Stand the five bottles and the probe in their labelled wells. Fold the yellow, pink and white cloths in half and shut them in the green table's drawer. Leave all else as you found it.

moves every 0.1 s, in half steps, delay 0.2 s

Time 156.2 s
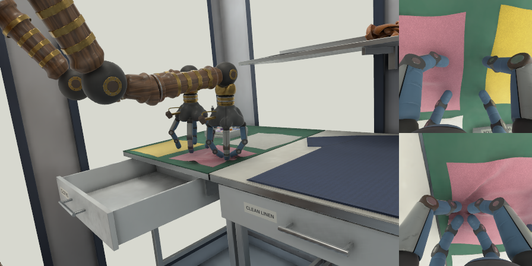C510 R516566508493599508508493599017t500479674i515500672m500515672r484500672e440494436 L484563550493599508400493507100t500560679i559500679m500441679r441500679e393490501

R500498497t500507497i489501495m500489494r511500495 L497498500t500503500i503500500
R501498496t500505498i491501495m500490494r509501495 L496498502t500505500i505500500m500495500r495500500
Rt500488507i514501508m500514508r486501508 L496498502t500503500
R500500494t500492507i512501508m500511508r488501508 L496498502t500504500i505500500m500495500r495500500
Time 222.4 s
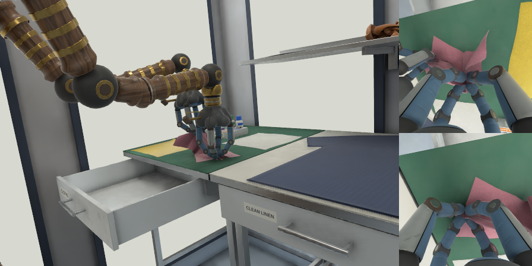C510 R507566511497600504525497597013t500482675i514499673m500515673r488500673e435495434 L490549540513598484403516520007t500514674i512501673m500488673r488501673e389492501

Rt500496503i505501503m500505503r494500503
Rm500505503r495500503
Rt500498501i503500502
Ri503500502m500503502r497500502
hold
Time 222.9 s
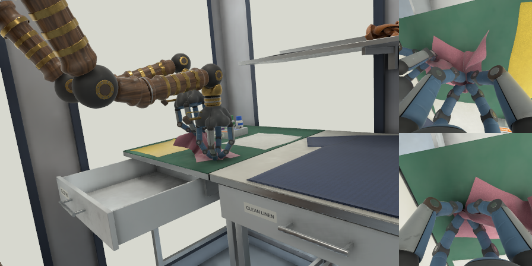C510 R507566511497600504525497597022t500478677i518500676m500520677r482500677e435495434 L490549540513598484403516520007t500514674i512501673m500488673r488501673e389492501

Rt500499501m500502501r498500501
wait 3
Ri501500501r498500501
Rt500501501i500500501m500499501r499500501
Rt500501499i498500499m500498499r502500499
Rt500507496i489500494m500489494r510500495
Rt500512494i482500490m500482490r518500491
Rt500512494i482500490m500482490r518500490
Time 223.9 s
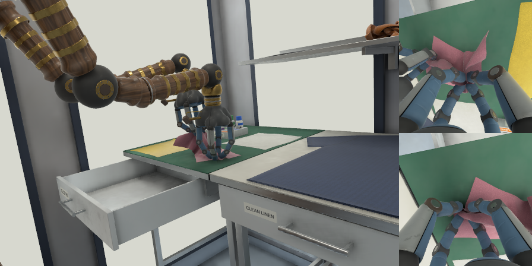C510 R507566511497600504525497597019t500481677i517500677m500519677r483500676e435495434 L490549540513598484403516520007t500514674i512501673m500488673r488501673e389492501

Rt500514492i479501486m501479487r521500486
Rt500515491i478501485m502478486r522499485
Ri477501485
hold
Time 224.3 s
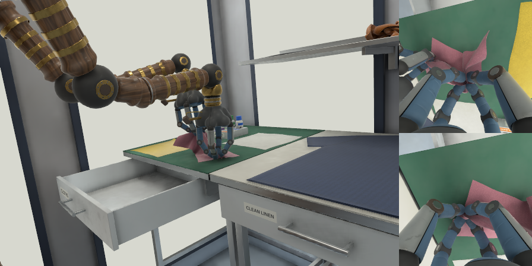C510 R507566511497600504525497597007t500486675i512499674m498513674r489502674e435495434 L490549540513598484403516520007t500514674i512501673m500488673r488501673e389492501

Ri477501484m502478485r522498485
Rt500515491
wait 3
R500496497
R500494497501500501500
R500488497503498500500 L496496499
R501484496503496500500 L496494499501498501500
R503480497503496503500 L497496497501496501500
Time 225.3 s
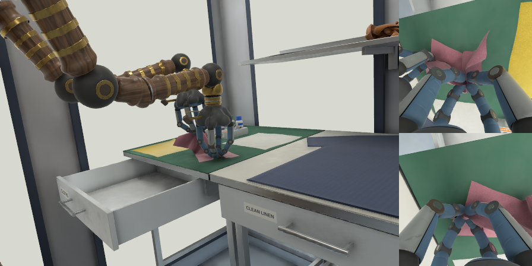C510 R507565511496600505524496597007t500486675i512499674m498513674r489502674e434496434 L490549540513598484403516520007t500514674i512501673m500488673r488501673e389492501

R503478497503498503500 L497496497
R503476497503498503500 L496496499500498500500
R503476497503496503500 L496494499501496501500
R503476497504496504500
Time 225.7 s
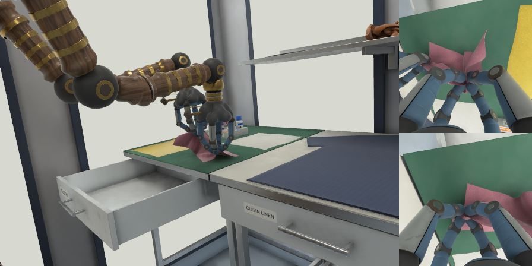C510 R508561510495600507522495597007t500486675i512499674m498513674r489502674e435496434 L490548540513598485403516518007t500514674i512501673m499488673r488501673e389493501

R503476497504496504500 L497496497501498501500
R503478497503496503500 L497496497
R501476499503496503500 L497494497501498501500
R501476499503496503500 L496494499500496503500
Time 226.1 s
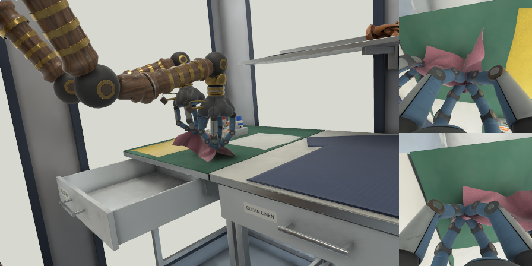C510 R509556510492599509519492598007t500486675i512499674m498513674r489502674e436495434 L489548539512598486402514516007t500514674i512501673m499488673r488501673e389493500

R501476496503496503500 L494492497
R498474496 L493488499500496500500
R496472499503496500500 L490484499
R493470502 L487480499501498501500
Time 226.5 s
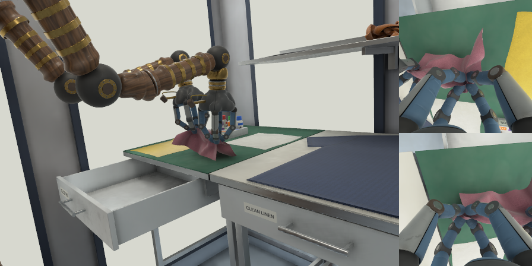C510 R509551510490599511517491598007t500486675i512499674m498513674r489502674e437495434 L488546539512598487402513513007t500514674i512501673m499488673r488501673e389493500

R492470503500496500500e498492514 L484478499500496503500
R492468503500496500500 L484476499
R489468503500496500500 L486474501500498500500
R490468502500496500500 L484474499500496500500
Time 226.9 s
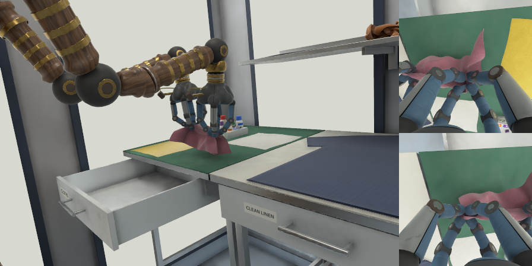C510 R507544510490599512514490599007t500486675i512499674m498513674r489502674e436494436 L486542539511599487401512511007t500514674i512501673m499488673r488501673e387493500

R490468502500496500500 L484474499
R490470502500496500500 L484474499500498503500
R490470502500496500500 L486476501500496503500
R492474500500496500500 L487478499
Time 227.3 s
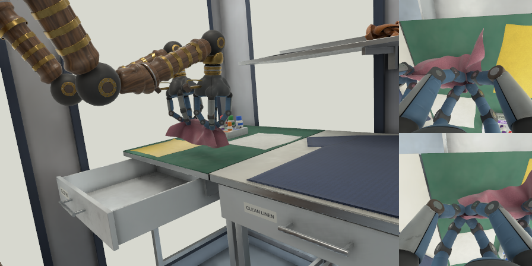C510 R506537511490599512511489599007t500486675i512499674m498513674r489502674e436494437 L482536540511599488401512509007t500514674i512501673m499488673r488501673e386494500

R492476500 L487482499
R494482500500498500500 L490486499500498500500
R497488500 L493490499
hold
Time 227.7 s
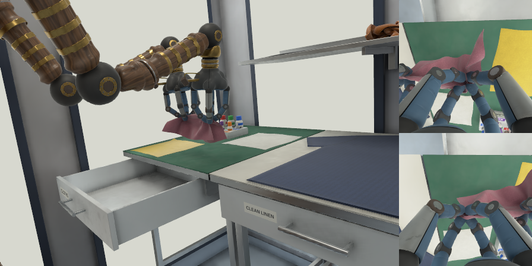C510 R504533512490599512508489599007t500486675i512499674m498513674r489502674e436493438 L480533540511599488401512507007t500514674i512501673m499488673r488501673e386494499

hold
hold
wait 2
R491500495501500499500 L494500495
R485500489503500497500 L487502491501500499500
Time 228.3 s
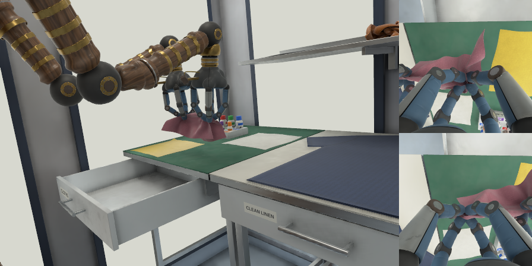C510 R504532512490599511508489599007t500486675i512499674m498513674r489502674e436493438 L480532540511599488401511507007t500514674i512501673m499488673r488501673e386494499

R477504484504500496500 L475504485504500496500
R467506480504500496500 L467506480505500494500
R458508475505500494500 L459508473505500494500
R455510469507500493500 L454510471505498494500
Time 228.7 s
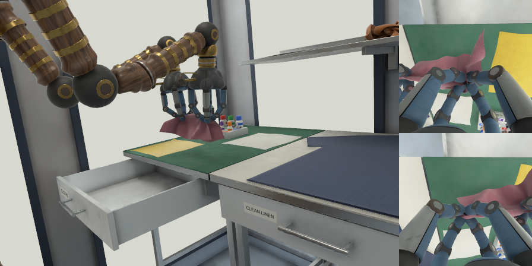C510 R501533510492599513508487599007t500486675i512499674m498513674r489502674e432497432 L477533538513599490401513507007t500514674i512501673m499488673r488501673e379498496

R452512469507500493500 L452512469505498494500
R452512469505502494500 L452512469507500493500
R454512471507500495500 L452512469507500493500
R452512469507500495500 L452512469505500494500
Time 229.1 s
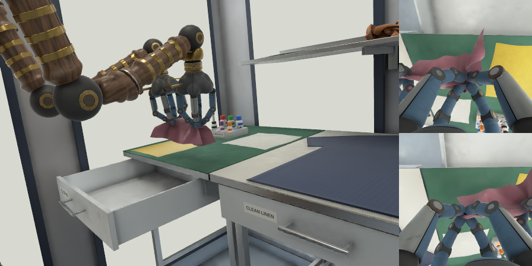C510 R491535504498598518508482598007t500486675i512499674m498513674r489502674e426503417 L467535532518598494402518507007t500514674i512501673m499488673r488501673e366504490

R453512468505500494500 L455512469504500496500
R455514469504500496500 L455514469503500497500
R455516469 L455516469
R455516469 L455516469
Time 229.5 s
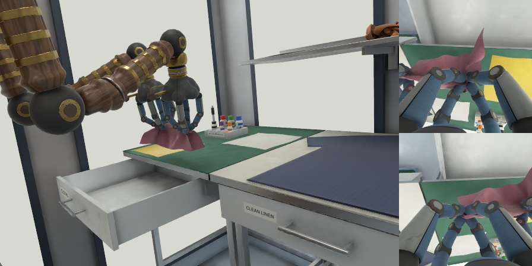C510 R481538498503597522507478597007t500486675i512499674m498513674r489502674e422507401 L457538525522597498403522508007t500514674i512501673m499488673r488501673e352507484

R458516469 L456516471
R458516469 L456516471
R456518468499500501500 L456516468
R456516468 L456516468
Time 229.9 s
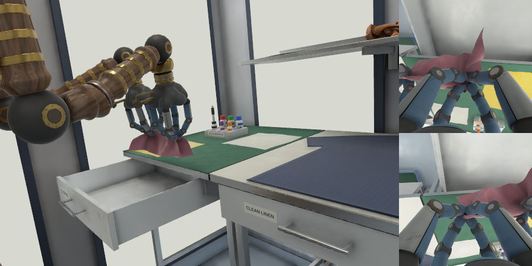C510 R471542491503597523507477597007t500486675i512499674m498513674r489502674e420508389 L447542519522597499403523508007t500514674i512501673m499488673r488501673e341508479

R456516468500500503500 L456516468499500501500
R456516468499498504500e504498452 L456518468
R458518469 L456518468499500501500
R458516469 L456516471
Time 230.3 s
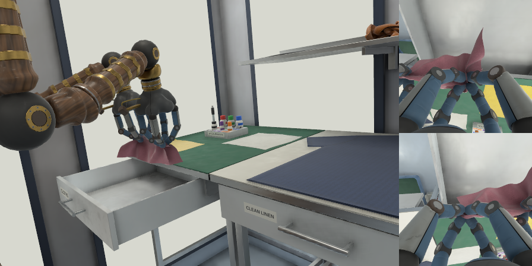C510 R462546484502597522508478597007t500486675i512499674m498513674r489502674e419508377 L438546512522598498403522507007t500514674i512501673m499488673r488501673e330508474

R458516469499500501500 L458516472499500501500
R459518470 L459518470497500503500
R462520470497500503500 L462520470497500503500
R465520470496500504500 L464520472497500503500
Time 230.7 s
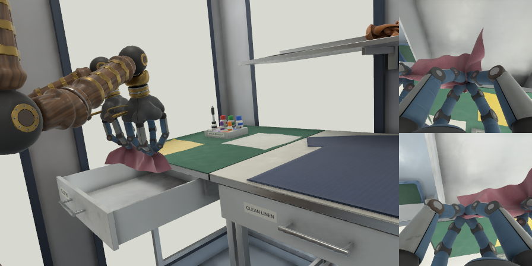C510 R453550478501598521507479597007t500486675i512499674m498513674r489502674e419507367 L429550506521598497403521507007t500514674i512501673m499488673r488501673e319507470

R466520474497500506500 L468520473496500504500
R471522476496498504500 L469522474496500504500
R472522474496498504500 L471524476496502504500
R472522474496500504500 L471524476496502504500
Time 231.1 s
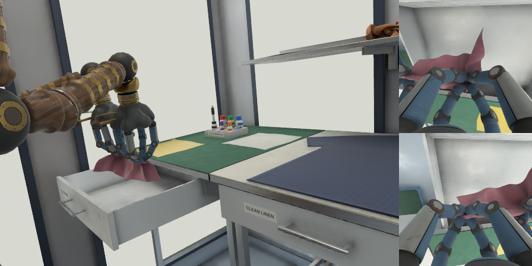C510 R445554472498598519508481598007t500486675i512499674m498513674r489502674e419506360 L421554500518598495402519507007t500514674i512501673m499488673r488501673e312506467

R472522474496500504500 L471522476496500504500e476494499
R471522476495498506500 L471522476496500504500
R472524474496500507500 L472522474495500506500
R474522476497500506500 L471522476495500506500
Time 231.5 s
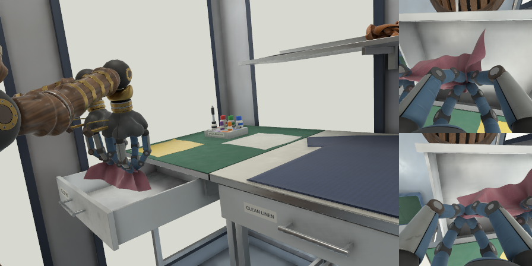C510 R439560467495599516508485599007t500486675i512499674m498513674r489502674e419504355 L415560495515599492401516507007t500514674i512501673m499488673r488501673e306504466

R475520477496500504500e506494481 L474518478496500504500
R478516480 L479516481497500503500
R485512486497500503500 L485512486
R488506492 L488508492499502501500
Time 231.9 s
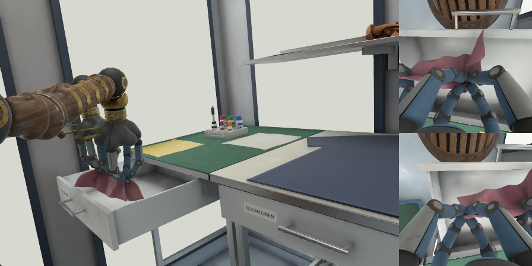C510 R433565462491599513508488599007t500486675i512499674m498513674r489502674e419503351 L409564490511599489401512506007t500514674i512501673m499488673r488501673e302503465

R493502496
hold
hold
hold
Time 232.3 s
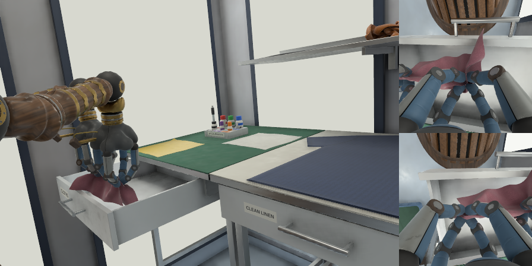C510 R431566460490599512508489599007t500486675i512499674m498513674r489502674e419503350 L407566488510599488401511507007t500514674i512501673m499488673r488501673e302502464

hold
hold
hold
hold
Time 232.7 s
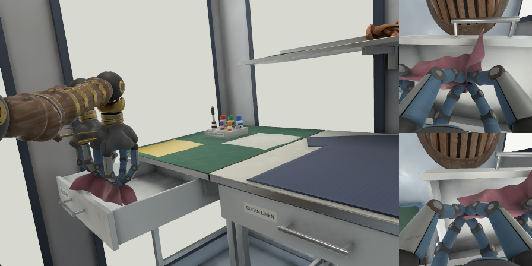C510 R431566460490599512508489599007t500486675i512499674m498513674r489502674e419503350 L407566488510599488401511507007t500514674i512501673m499488673r488501673e302502464

R499502499499498501500 L499502499499500501500
R499506499496498504500 L497506497496500504500
R499514499493500507500 L497514497495500509500
R498518496492500509500 L497518497493500510500
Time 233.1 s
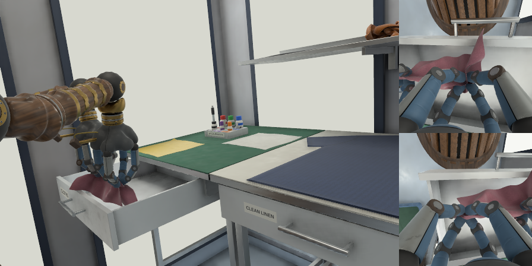C510 R431567460488599510508491599007t500486675i512499674m498513674r489502674e419503351 L407567488509599486401510507007t500514674i512501673m499488673r488501673e303503465

R496522496491498513500 L497522497489502512500
R496526496488498516500 L496524496486502515500
R497526497485498516500 L496528496485502516500i478499486
R497526497486498515500 L497528497486502515500
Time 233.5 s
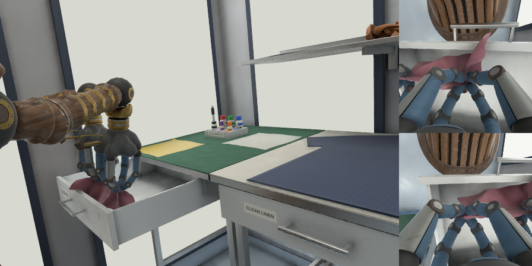C510 R430572459479598503507499600007t500486675i512499674m498513674r489502674e419505357 L406571487499598479400501507007t500514674i512501673m499488673r488501673e309505467

R497526497488498513500 L496526499488500513500
R499526499489500512500 L497524500489500512500
R501524501492500509500 L501522501492502509500
R503522503493498507500 L503520503493502507500
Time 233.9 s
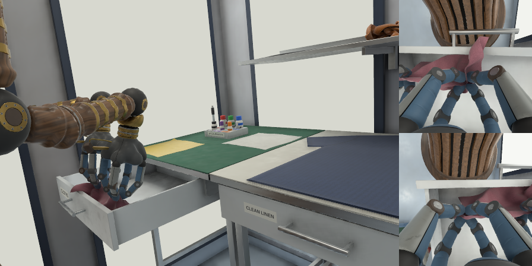C510 R430578459469595493506509599007t500486675i512499674m498513674r489502674e419507365 L406578487489595470401491508007t500514674i512501674m499488673r488501673e317507469

R506518505495498506500 L506520505496500507500
R506518505496500504500 L507520507497500506500
R507516507497500503500 L509516508496500504500
R512512508497500503500 L509512508
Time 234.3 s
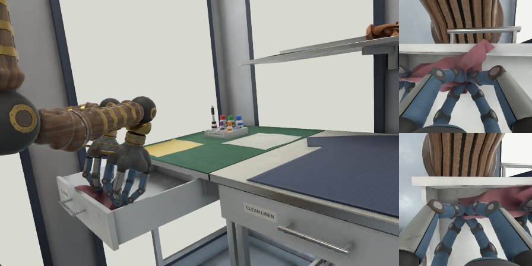C510 R431582460464593489505514599007t500486675i512499674m498513674r489502674e419508371 L407582488484593466401486510007t500514674i512501674m499488673r488501673e323508472

R515510511497500503500 L510510510497500503500
R513508512497500503500 L513508512497500503500
R513508512 L515508514497500503500
R513508512499500501500 L515508514
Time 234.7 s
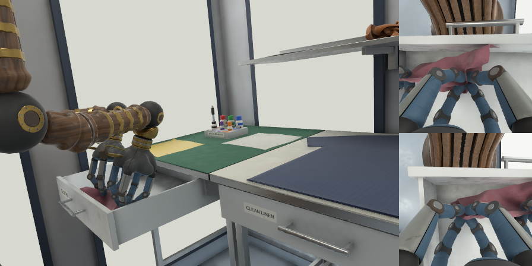C510 R434585462461591487504516599007t500486675i512499674m498513674r489502674e419508377 L409585490481591464402484510007t500514674i512501674m499488673r488501673e328508474

R513506512497500503500 L513506512499502501500
R512504511 L510504510499502501500
R509504505 L509502505499500501500
L503502503
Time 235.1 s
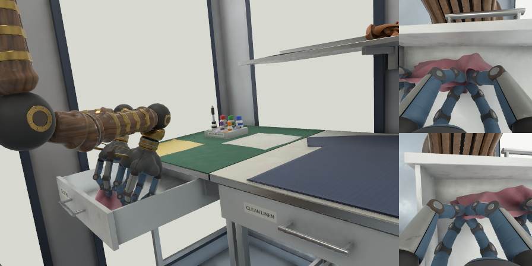C510 R437587465459590486504518598007t500486675i512499674m498513674r489502674e419509383 L413586493480590462402483511007t500514674i512501674m499488673r488501673e333509476

R500500500 L501500501
Lm501521486
hold
hold
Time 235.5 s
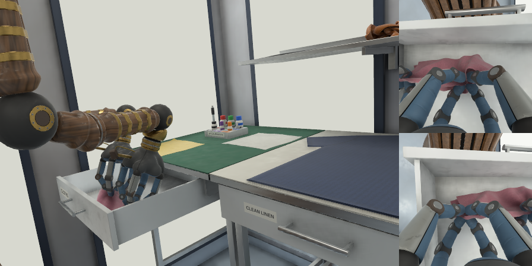C510 R437587465460590486504517598007t500486675i512499674m498513674r489502674e419509383 L413587493479590462402482511007t500514674i512501674m499488673r488501673e334509476

R503500500 L500500500
R504502501 L503502503
R504504504499500501500 L506506505
R506506505 L507508507
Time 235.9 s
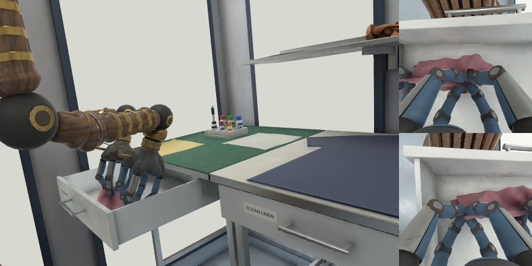C510 R438587466460590486504517598007t500486675i512499674m498513674r489502674e419509384 L414587494479590462402482511007t500514674i512501674m499488674r488501673e335509477

R509508508 L507510507
R510510510 L509510508
R512510511 L510510510499500501500
R512512508 L512510511
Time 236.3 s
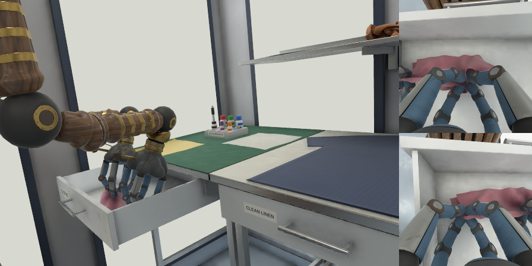C510 R440589468459590485504518598007t500486675i512499674m498513674r489502674e420509388 L416589495479590462402482511007t500514674i512501674m499488674r488501673e338509478

R512510511500498500500 L512510511
R512510511 L510510510
R510510510500500500500 L510510510
R512510508 L510510510
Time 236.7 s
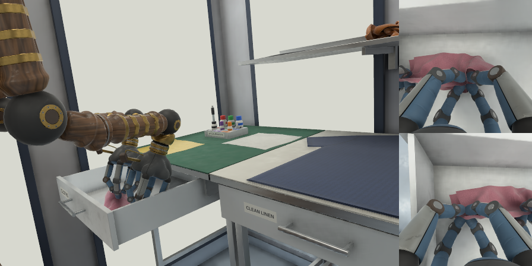C510 R443592470459590484503518598007t500486675i512499674m498513674r489502674e420508393 L419592498479590461402482511007t500514674i512501674m499488674r488501673e342508480

R512510508 L509510508
R509510508 L510510510500500500500
R509508508500500500500 L510510510
R510508507 L509508508
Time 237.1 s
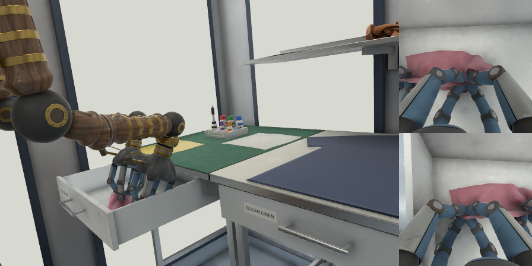C510 R445595472458590484503518598007t500486675i512499674m498513674r489502674e421508397 L421594500478589461402481511007t500514674i512501674m499488674r488501673e346508481

R509508505 L506508505
R506506505 L507506504
R504504504 L504504501
R501502501 L501502501
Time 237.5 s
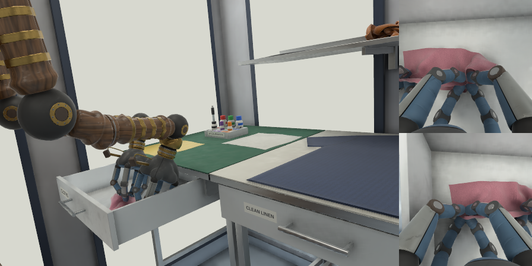C510 R447596474458589484503519598007t500486675i512499674m498513674r489502674e421507400 L423596502478589461402481511007t500514674i512501674m499488674r488501673e348508482

hold
hold
hold
hold
Rt500513492i480501486m502480487r519498487 L500498500
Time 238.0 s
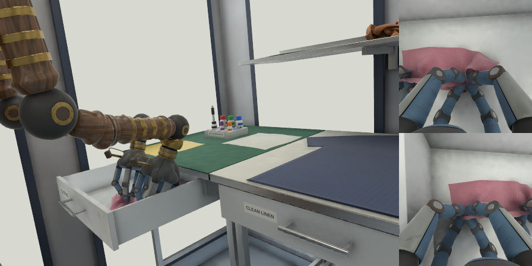C510 R447597474458590484503519598007t500486675i512499674m498513674r489502674e421507401 L423597502479590461402481511007t500514674i512501674m499488674r488501673e349508483

R500498500t500510494i484501489m502484490r515498490 Lt500488493i480499486m501520487r519499487
R500498500501500499500t500507497i488501493m502489494r511498494 L499496501t500489494i482499488m501518489r517499489
R500496500t500505497i490501494m502491495r509498495 L497496503501500499500t500490494i483499489m501517489r516499490
R499496501501500499500t500502499i495501497m502495498r504498498 L497496503503500497500t500494497i489499494m501511494r510499494
R499494501503500497500t500496501i504501501m502503501r495499501 L497496503t500504502i502499501m501498501r497499501
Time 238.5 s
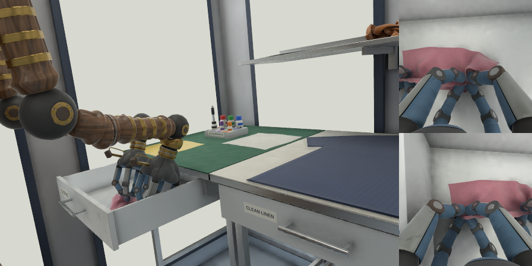C510 R448597474459590485503518598008t500486676i512499675m498513675r489501674e421507400 L423596502479590461402482511008t500514674i512501674m499487674r488501674e349508483

R499494501t500490503i512501504m502511504r487499504 L497496503503500497500t500510504i512499504m501489504r489499504
R499494501503500497500t500492503m501510504r488500504 L499494501t500510504i513499505m501487505r488499505
R500496503t500491502i512500503m500511503r488500503 L499494501503500497500t500510503i513500504m500487504r487500504
R500496503503502497500t500497500i505500501m500505501r495500501 L499494504t500504501i506500502m500494502r494500502
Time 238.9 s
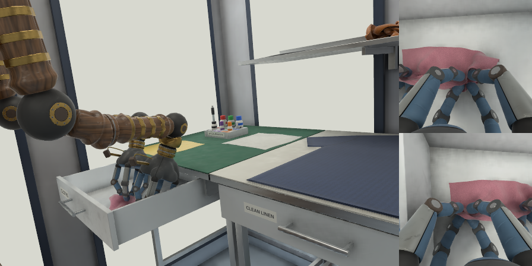C510 R448596475461591486503516599024t500477678i521500678m500521678r479500678e421508399 L423596503481591463402483511025t500523678i521500677m500479677r479500677e347508482

R500494503503502497500t500494500i506500500m500506500r494500500 L499496504503500497500t500505500i506500500m500495500r494500500
R500494503503500497500t500498500i502500500m500503500r497500500 L500496506t500502500i502500500m500498500r498500500
R502494504504500496500t500496500i504500500m500505500r495500500 L500494506504498496500t500503500i504500500m500496500r496500500
R505492507504500496500i503500500m500503500 L503490508505498494500t500502500
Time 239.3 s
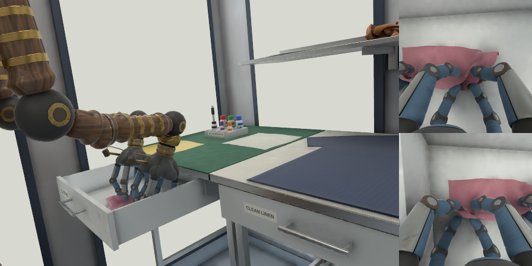C510 R448595476463592488505515599038t500471679i528500679m500528679r472500678e421508398 L423595504482592464402485511038t500529679i529500679m500471679r472500678e346508481

R509490508505500494500 L506490511505500494500
R512488511507500493500 L510488512505500494500
R512488511505502491500 L512488514507500493500
R512486514505502491500 L512488514507500493500
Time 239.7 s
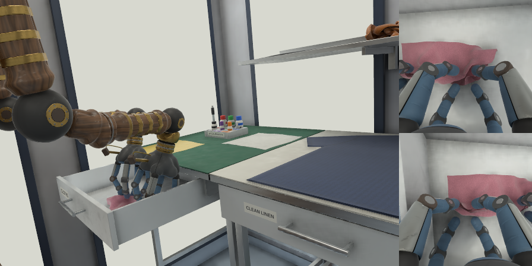C510 R450593478467594492505511599042t500469679i531500679m500531679r469500678e421508396 L425593507487594468401489509043t500531679i531500679m500469679r469500679e344508481

R512484514507500493500 L509484514507498493500
R510482510507500493500 L508482512508498494500
R509476508505500491500 L505476513510500493500
R506468505505500488500 L500468511510500493500
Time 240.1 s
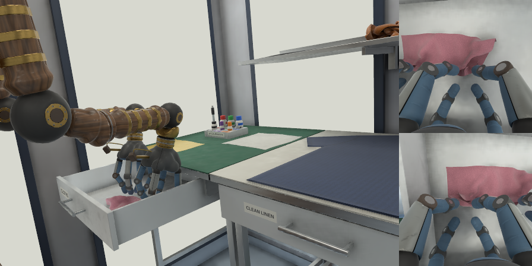C510 R453590481472596496506506600043t500469679i531500679m500531679r469500678e420508395 L428590511492596473400494508043t500531679i532500679m500469679r469500679e342508480

R503460503505502488500 L499460510511500494500
R501456501505502488500 L497456509511500494500
R501454501505500488500 L495454509511500494500
R501454501504500487500 L493454510511498494500
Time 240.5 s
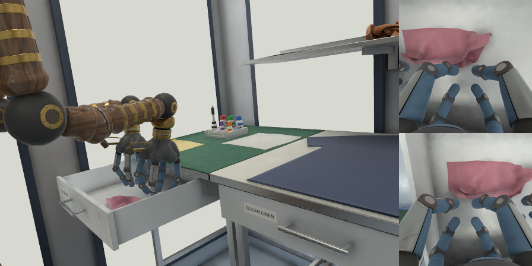C510 R455582482481598500508501600043t500469679i531500679m500531679r469500679e420508390 L428582513497598481400499508043t500531679i532500679m500469679r469500679e338509478

R501454501504500487500 L495454509513498495500
R500454503505500488500 L495454509513500495500
R500460503504500490500 L496458507511500494500
R501466501503500491500 L495466506510500495500
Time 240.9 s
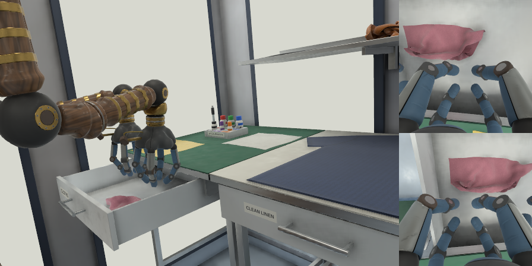C510 R455572483490599504508497600043t500469679i531500679m500531679r469500679e419509386 L427572516502599490400503507043t500531679i532500679m500469679r469500679e333509476

R500474500503500494500 L496476504
R500484500501500496500 L499484501504500498500
R500492500 L500492500501500499500
hold
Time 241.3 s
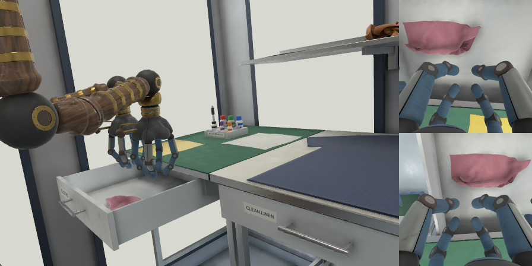C510 R456566484495600505507495600043t500469679i531500679m500531679r469500678e419509385 L427566518504600495400505507043t500531679i532500679m500469679r469500679e331508475

hold
L499498499
R497500497
R497504497501500499500 L498504496501500499500
R496510496504500496500 L498510493503500497500
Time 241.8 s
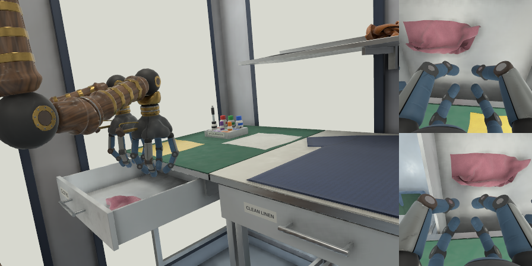C510 R456566484495600505507495600043t500469679i531500679m500531679r469500678e419509385 L427566518505600494400505507043t500531679i532500679m500469679r469500679e331508475

R491520492505500494500 L497520486505500494500
R487528491507500493500e506498462 L495528482508500491500
R485534489510502490500 L493534478510500490500
R484538488511500488500 L495538476511500488500
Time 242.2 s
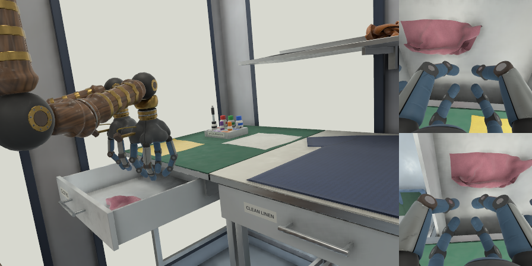C510 R454570483499600508507492599043t500469679i531500679m500531679r469500678e419508379 L426570515508600498401509507043t500531679i532500679m500469679r469500679e326508473

R484540488511500488500 L496542475512498487500
R483542489511500488500 L495542473509498487500
R485538489511500488500 L495536476508500488500
R487532491510500490500 L496530480508500488500
